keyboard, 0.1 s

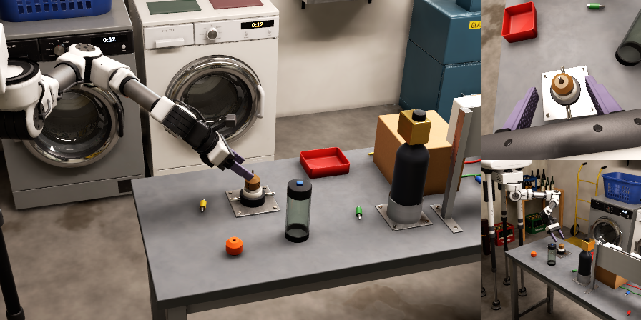R 10 917 1460, 68 70 20, 29 -1 -96, 70. Base. Camera 1029, 0 52 85, 100 0 0

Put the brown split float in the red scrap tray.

> d2 f4 w1
